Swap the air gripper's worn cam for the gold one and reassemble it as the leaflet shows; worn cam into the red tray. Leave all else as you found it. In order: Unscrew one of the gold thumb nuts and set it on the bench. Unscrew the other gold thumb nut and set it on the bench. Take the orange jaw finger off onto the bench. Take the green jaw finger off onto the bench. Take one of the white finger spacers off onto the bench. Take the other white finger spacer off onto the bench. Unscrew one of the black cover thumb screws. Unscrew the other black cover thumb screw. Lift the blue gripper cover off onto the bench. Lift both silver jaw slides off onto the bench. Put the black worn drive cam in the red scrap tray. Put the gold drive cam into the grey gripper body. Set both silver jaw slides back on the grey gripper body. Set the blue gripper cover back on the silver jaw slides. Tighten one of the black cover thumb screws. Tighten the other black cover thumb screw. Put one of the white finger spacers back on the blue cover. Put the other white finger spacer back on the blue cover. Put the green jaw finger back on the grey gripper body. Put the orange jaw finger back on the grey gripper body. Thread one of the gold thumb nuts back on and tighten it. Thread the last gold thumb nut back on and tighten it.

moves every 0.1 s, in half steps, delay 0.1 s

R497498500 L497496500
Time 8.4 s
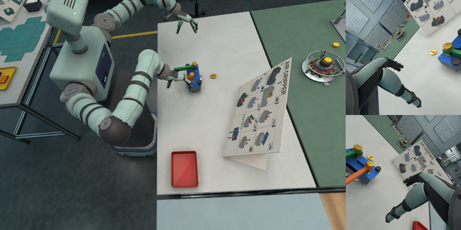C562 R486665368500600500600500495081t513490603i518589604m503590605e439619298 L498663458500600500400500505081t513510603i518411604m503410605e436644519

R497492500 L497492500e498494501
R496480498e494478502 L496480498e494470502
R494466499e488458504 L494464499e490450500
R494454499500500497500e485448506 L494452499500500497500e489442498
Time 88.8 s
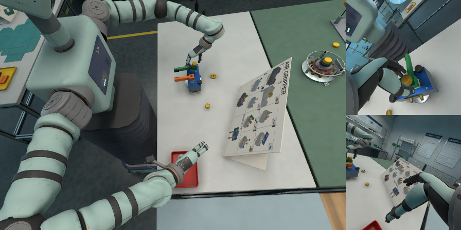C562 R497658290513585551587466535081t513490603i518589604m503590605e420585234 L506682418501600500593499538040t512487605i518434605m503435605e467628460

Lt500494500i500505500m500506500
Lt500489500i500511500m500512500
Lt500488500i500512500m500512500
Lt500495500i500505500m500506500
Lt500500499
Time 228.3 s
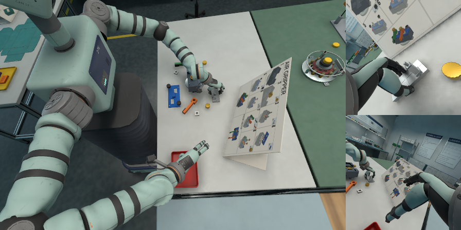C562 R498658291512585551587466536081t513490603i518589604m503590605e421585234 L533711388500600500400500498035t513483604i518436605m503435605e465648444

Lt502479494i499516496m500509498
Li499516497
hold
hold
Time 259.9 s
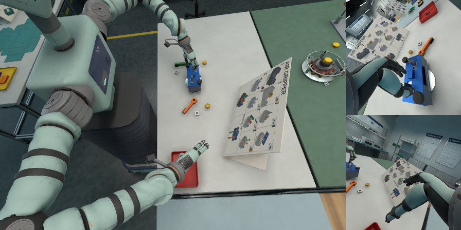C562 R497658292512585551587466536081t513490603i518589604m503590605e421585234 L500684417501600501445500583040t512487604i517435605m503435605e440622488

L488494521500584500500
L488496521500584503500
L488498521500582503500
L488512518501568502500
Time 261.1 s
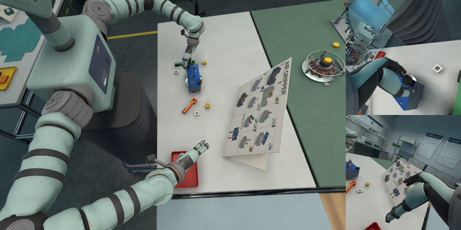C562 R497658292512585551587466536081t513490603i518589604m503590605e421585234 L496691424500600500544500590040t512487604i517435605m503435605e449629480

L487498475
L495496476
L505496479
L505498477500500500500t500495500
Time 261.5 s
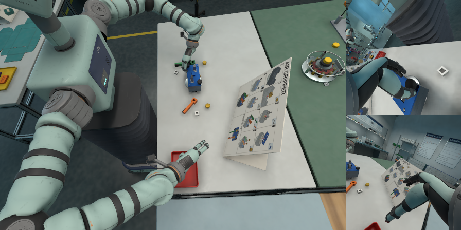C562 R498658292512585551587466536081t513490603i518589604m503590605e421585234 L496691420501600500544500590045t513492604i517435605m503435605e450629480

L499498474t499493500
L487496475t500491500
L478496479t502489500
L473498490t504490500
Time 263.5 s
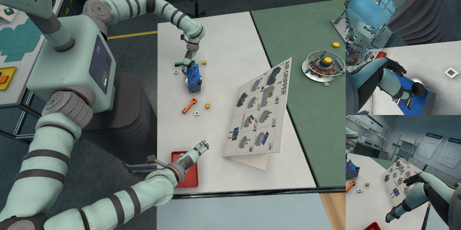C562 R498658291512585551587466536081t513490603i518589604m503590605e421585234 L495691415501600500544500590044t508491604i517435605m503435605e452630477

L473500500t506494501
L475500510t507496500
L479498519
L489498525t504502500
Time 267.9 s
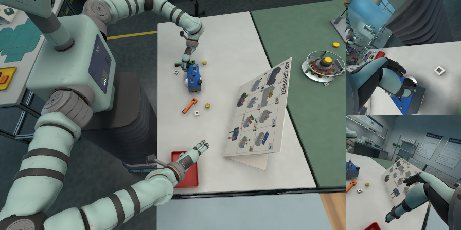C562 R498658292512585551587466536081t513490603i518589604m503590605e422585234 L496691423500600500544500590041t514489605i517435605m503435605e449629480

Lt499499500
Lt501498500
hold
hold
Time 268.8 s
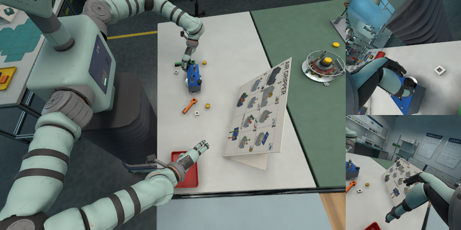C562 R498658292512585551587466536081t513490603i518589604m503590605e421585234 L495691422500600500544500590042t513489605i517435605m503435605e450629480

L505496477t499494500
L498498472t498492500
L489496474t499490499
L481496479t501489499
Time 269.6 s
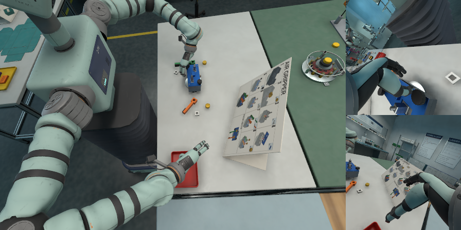C562 R497658291512585551587466536081t513490603i518589604m503590605e421585234 L492691414500600500544499590035t512482604i517435605m503435605e451630479

L493498525t500505501
L500498524
L507498524t499508501
L516500523t498510501
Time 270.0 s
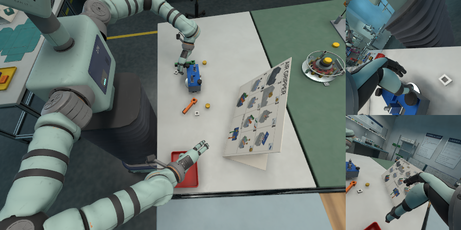C562 R497658291512585551587466536081t513490603i518589604m503590605e422585234 L490691418500600500544500590033t514480604i517435605m503435605e448629481

L523500515t496512500
L526500506t493512500
L524498493t491509500
L516496481t491504499
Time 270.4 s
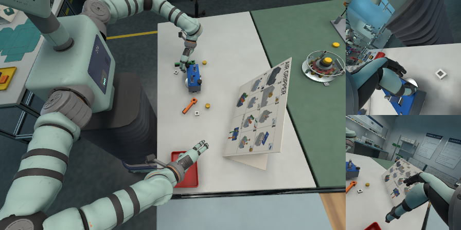C562 R497658292512585551587466536081t513490603i518589604m503590605e422585234 L494691421500600500543500590043t518490605i517435605m503435605e449629480

L505496477t495499499
L497496475t501495500
L488496479t503494500
L481498484t504494501
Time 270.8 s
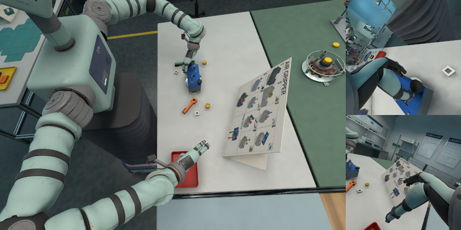C562 R498658291512585551587466536081t513490603i518589604m503590605e421585234 L496691416500600500544500590046t509493604i517435605m503435605e452630477

L477498492t505493501
L474498501
L475498510t507496500
L479498519
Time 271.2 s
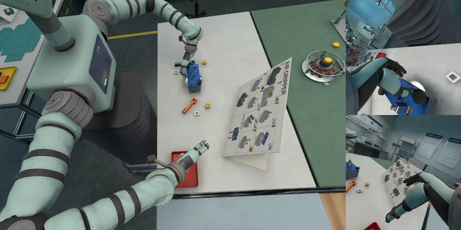C562 R498658291512585551587466536081t513490603i518589604m503590605e421585234 L492691414500600500544500590038t509485605i517435605m503435605e451630479

L489498525t504501500
L499500526t502502500
L509500523t500503500
L517498520t498504500
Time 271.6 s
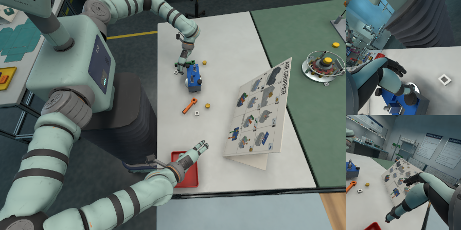C562 R497658292512585551587466536081t513490603i518589604m503590605e421585234 L490691418500600500544500590036t517483604i517435605m503435605e448629481

L520498511t496505500
L521498502t495505500
L521496492t492505500
L519496482t490502500
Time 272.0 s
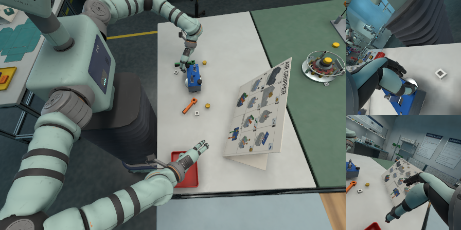C562 R497658292512585551587466536081t513490603i518589604m503590605e422585234 L494691421500600500543500590040t520487604i517435605m503435605e449629480

L509498474t490498500
L498498472t492495500
L487496475t496493500
L479496481t499493500
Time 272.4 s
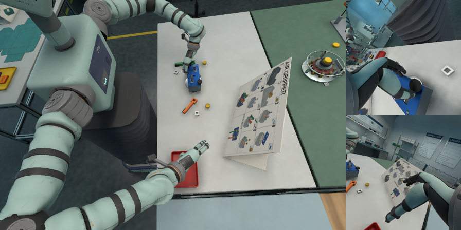C562 R498658292512585551587466536081t513490603i518589604m503590605e422585234 L497692417500600500544500590045t509492604i517435605m503435605e452630477

L476498490t502495500
L476498500t503497500
L478498511t504499500
L483498517t504501500
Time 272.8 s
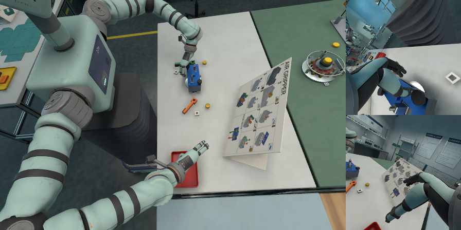C562 R497658291512585551587466536081t513490603i518589604m503590605e421585234 L492691414500600500544500590038t508485604i517435605m503435605e451630479

L492498523t505503500
L500498527
L509500526t503508501
L516500523t501510501
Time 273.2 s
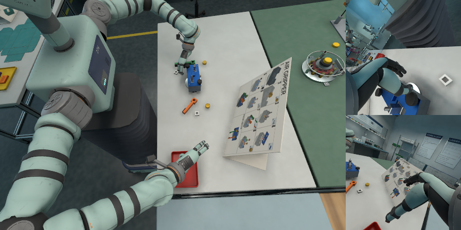C562 R497658291512585551587466536081t513490603i518589604m503590605e421585234 L490691418500600500544500590032t514480603i517435605m503435605e448629481

L523500515t498512501
L526498506t495511501
L523498494t493508500
L517498483t492503500
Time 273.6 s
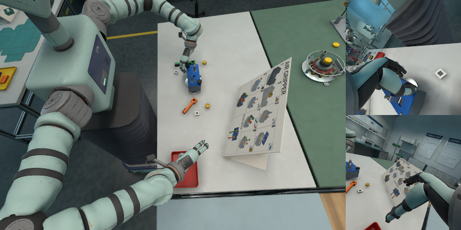C562 R497658292512585551587466536081t513490603i518589604m503590605e422585234 L494691421500600500543500590042t519489605i517435605m503435605e449630480

L508496477t493499500
L496496473t496497500e513496491
L487496478t498495500
L481496484t500494500
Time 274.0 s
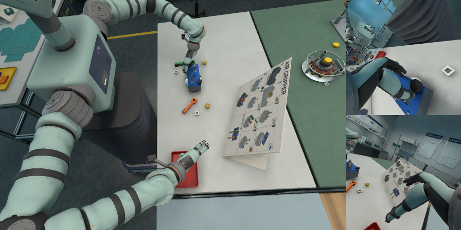C562 R498658291512585551587466536081t513490603i518589604m503590605e421585234 L496692416500600500544500590047t509494604i517435605m503435605e452630477

L477498492t503493500
L476498500t504494500
L477498509t506495500
L481500518t507498500
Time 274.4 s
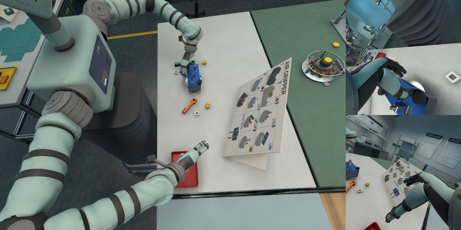C562 R498658291512585551587466536081t513490603i518589604m503590605e421585234 L492691414500600500544500590039t507487604i517435605m503435605e451629479

L489500525t506501500
L498498528
L510498527t502506501
L518500522t500507501
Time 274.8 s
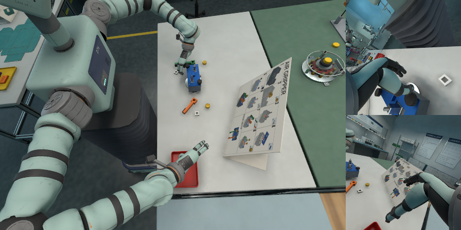C562 R497658291512585551587466536081t513490603i518589604m503590605e421585234 L490691418500600500544500590034t515481604i517435605m503435605e448629481

L523500511t497508501
L523498505t495507501
L521498512t492506500
L514498520t491503500
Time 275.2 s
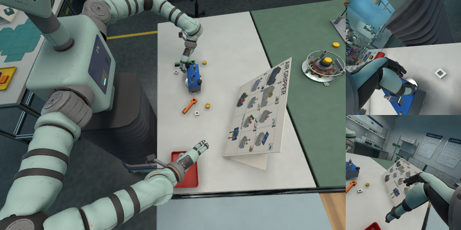C562 R497658292512585551587466536081t513490603i518589604m503590605e422585234 L494692421500600500543500590041t520488605i517435605m503435605e450629480

L506498515t496499500
Lt500497500
hold
hold
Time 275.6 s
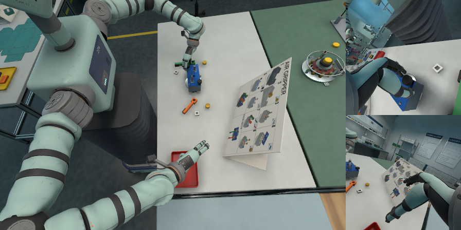C562 R498658291512585551587466536081t513490603i518589604m503590605e421585234 L496692424500600500544500590042t512489605i517435605m503435605e450629480

L492496489
L488494476
L498494477
L507496478
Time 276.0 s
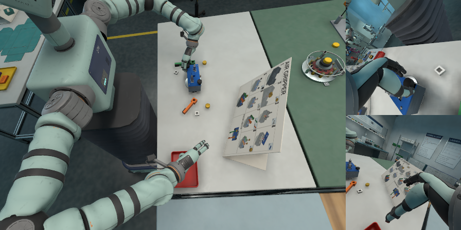C562 R498658292512585551587466536081t513490603i518589604m503590605e421585234 L495692422500600500544500590042t513489605i517435605m503435605e450629480

L505498477t499494499
L498496472t498492499
L489496474t499490499
L479496478t502488500
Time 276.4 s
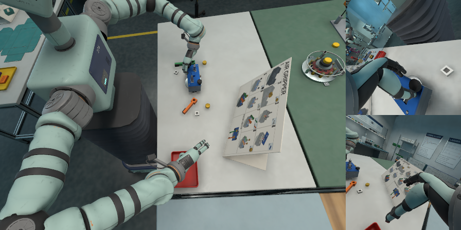C562 R498658292512585551587466536081t513490603i518589604m503590605e421585234 L496692417500600500544500590047t511494604i517435605m503435605e452630478

L473496490t504489500
L473498500t505492500
L477498509t503498500
L483498517t501504500
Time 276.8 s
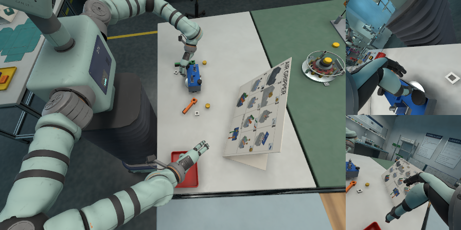C562 R497658291512585551587466536081t513490603i518589604m503590605e421585234 L492691414500600500544499590035t512482604i517435605m503435605e451630479

L493498525t500505500
L500498524
L509500523t499506501
L515500521t498509501
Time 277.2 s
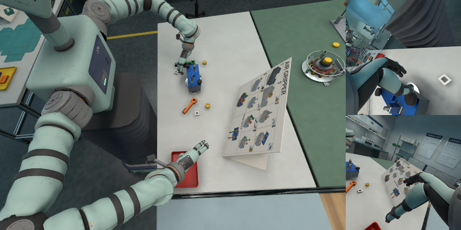C562 R497658291512585551587466536081t513490603i518589604m503590605e421585234 L490691418500600500544500590033t514480603i517435605m503435605e448629481

L522500517t496513502
L526500513t494517502
L528502522t490521502
L526504530500494500500t486526502
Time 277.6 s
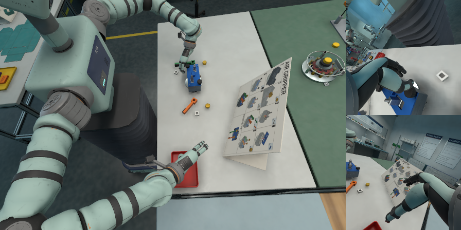C562 R497658291513585551587466536081t513490603i518589604m503590605e422585234 L492691420500600500543500590025t522472602i517435605m503435605e449629480

L520504525502456499500t485532502
L514506512500416500500t483528499e452484539
L502500503500400500500t497501499
L496494501499404498500t503490500
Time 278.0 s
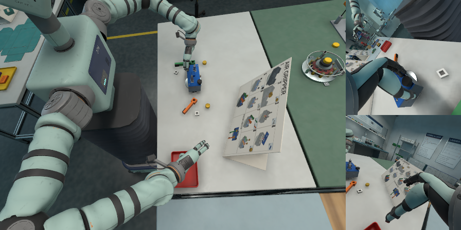C562 R498658292512585551587466536081t513490603i518589604m503590605e422585234 L496692424500600501511499599052t509499604i517435605m503435605e444627485

L492492499498440497500t505487501
L495494496
hold
L503500500500500500500
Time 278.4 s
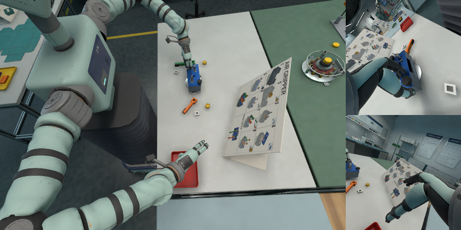C562 R497658291513585551587466536081t513490603i518589604m503590605e421585234 L496691424500600500466500594041t512489605i517435605m503435605e437623490

hold
hold
hold
hold
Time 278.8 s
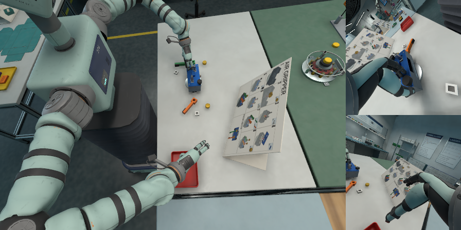C562 R498658292512585551587466536081t513490603i518589604m503590605e422585234 L496692424500600500466500594040t512487605i517435605m503435605e437623490

L496496501
L496498501
L497498500
hold
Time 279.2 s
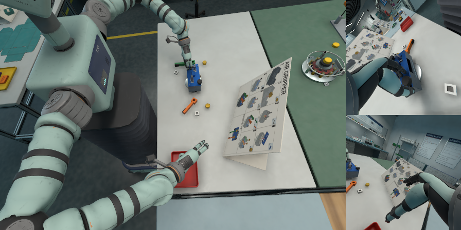C562 R497658291512585551587466536081t513490603i518589604m503590605e422585234 L496692424500600500466500594040t512487605i517435605m503435605e437623490

hold
hold
Lt500495500i500505500m500506500
L501498502t500489500i500511500m500511500
Lt500488500i500512500m500512500
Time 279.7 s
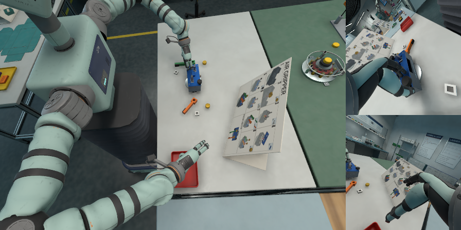C562 R497658292512585551587466536081t513490603i518589604m503590605e421585234 L496692424500600500466500594038t512486605i517436605m503436605e437623490

Lt501497499i500501500m500501500
Lt501494498i500503499m501502499
L498496501500506500500t501489497i500506498m501502499
L497496500500538500500t501487497i500508498m500504499
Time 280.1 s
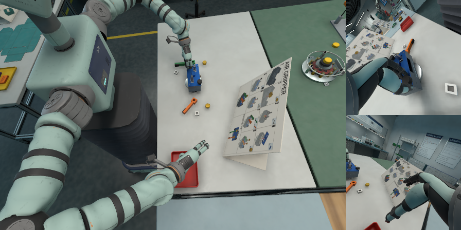C562 R498658292512585551587466536081t513490603i518589604m503590605e422585234 L496692424500600500466500594022t513478604i517444605m503444605e437624490

L497496500500572500500t501489497
L499496498500586500500t500489497i500508498m500504499
L499496498500588500500
L497496500500588500500
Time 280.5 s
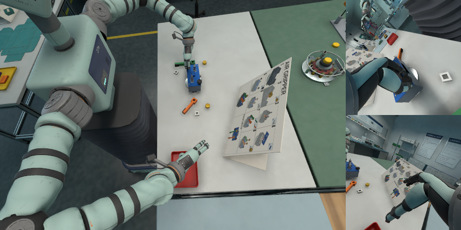C562 R498658292512585551587466536081t513490603i518589604m503590605e422585234 L496692424500600500510500599018t514476604i518445605m503446605e443627485

L496496498500590500500
L496498498503590500500
L497496500503590500500t496489497m501502499
L499496498502590499500
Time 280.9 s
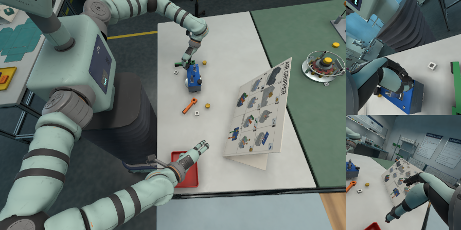C562 R498658292512585551587466536081t513490603i518589604m503590605e421585234 L496692424500600500571500571017t517476604i518446605m503447605e455629475

L500498497502582499500t492490497i499505499
L500496497503552500500
Lt489492497m500503499
hold
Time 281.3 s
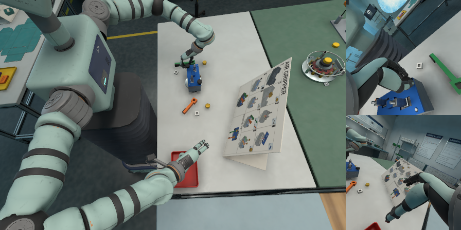C562 R497658292512585551587466536081t513490603i518589604m503590605e421585234 L496692425500600500597500523015t520474604i517447605m504446605e463628466

hold
Lt494496499i500503499m500502499
Lt501500500i500499500m501500500
Lt500501500m500499500
Lt499502500i500498500m500498500
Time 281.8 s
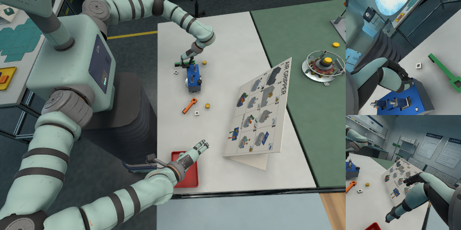C562 R497658292512585551587466536081t513490603i518589604m503590605e421585234 L496692425500600500598500521015t521474604i517446605m504446605e463628466

Lt497503500i500498500m500497500
Lt498503500i500498500m500497500
Lt495509500i500492500m500492500
Lt493511500
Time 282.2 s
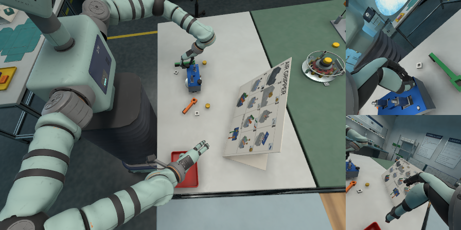C562 R498658291512585551587466536081t513490603i518589604m503590605e421585234 L496692424500600500598500521022t521477604i517443605m504443605e463628466

Lt494507500
hold
hold
Lt499500501
hold
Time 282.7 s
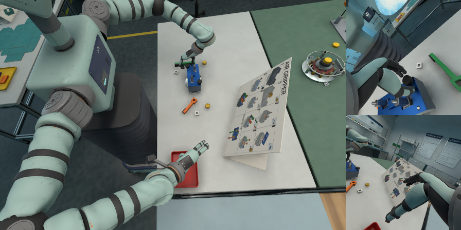C562 R498658291512585551587466536081t513490603i518589604m503590605e421585234 L496692424500600501598500521038t514486604i518436605m504436605e463628466

hold
L497498502500480500500t499500500
L496498501499444498500
L497498502499420498500e465500544
L497498502500412500500
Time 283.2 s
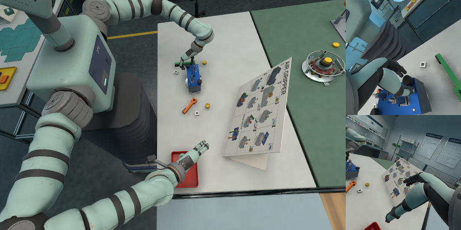C562 R498658291512585551587466536081t513490603i518589604m503590605e421585234 L496692424501600501588499548038t513486605i517435605m504436605e461629469

L497498502498410501500
L498496501497410500500
L498496501499412498500
L498498501499412498500
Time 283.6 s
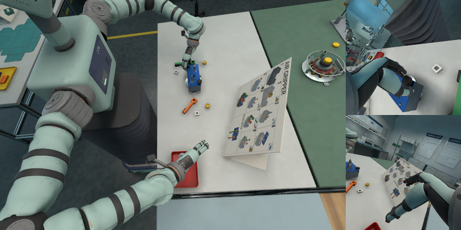C562 R497658292512585551587466536081t513490603i518589604m503590605e421585234 L496692424500600501538499593038t513486605i517435605m504436605e450629480

L497498500499410498500
L497498500499410498500
L497496500497432500500e472474522
L497496500497468500500
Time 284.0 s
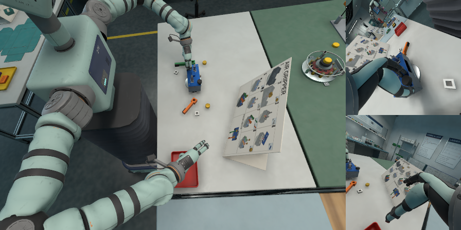C562 R497658292512585551587466536081t513490603i518589604m503590605e421585234 L496692424500600501473499596038t513486605i517435605m504436605e439625489

hold
hold
hold
hold
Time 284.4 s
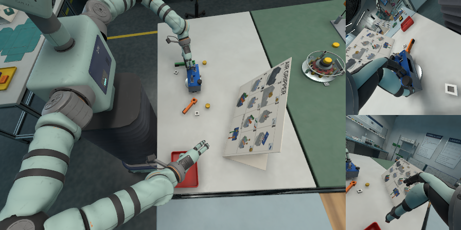C562 R498658291512585551587466536081t513490603i518589604m503590605e421585234 L496692424500600500465500594038t513486605i517435605m504436605e437623490

hold
L498498501
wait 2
Lt500497500i500503500m500502500
Lt500491500i500508500m500508500
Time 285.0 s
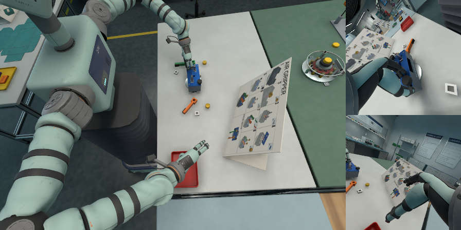C562 R498658292512585551587466536081t513490603i518589604m503590605e421585234 L496692424500600500465500594038t513486605i517436605m504436605e437623490

Lt500488500i500512500m500511500
Lt500498500i500501500m499500500
Lt500494499i500504499m500501500
Lt501490497i500505498m500502499
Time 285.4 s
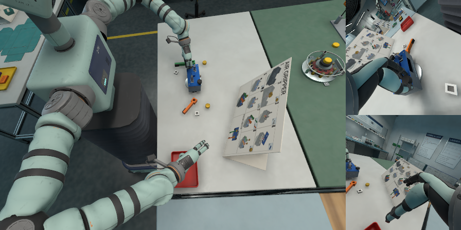C562 R497658292512585551587466536081t513490603i518589604m503590605e421585234 L496692424500600500465500594024t513479605i518443605m503442605e437623490

L500498500500506500500t501488497i500508498m500505499
L500498500500538500500t501492498i500505499m500503499
L499496498500570500500t500491498i500506499
L499496498500584500500
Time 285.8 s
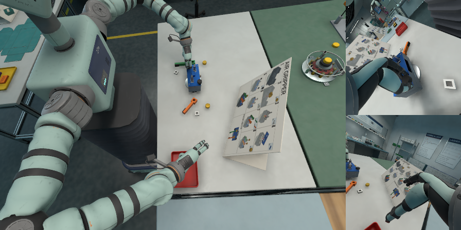C562 R497658292512585551587466536081t513490603i518589604m503590605e421585234 L496692424500600500485500599019t514476604i518444605m503445604e439624489

L499496498500588500500t498490497i500507498
L502496499500588500500
L502496499500588500500t494491497
L500496497502588499500m501502499
